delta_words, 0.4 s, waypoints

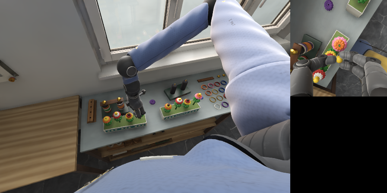R -64 693 365, -1 100 1, 64 1 -77, 7, tips 0 -17 158, 15 11 160, -15 13 160. Base. Head -15 55. Camera 1651, 0 82 57, 100 0 0

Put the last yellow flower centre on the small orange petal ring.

R right 16 down 5 away 16 close 3t500502499i500499499m500497499 B500500500 E501500
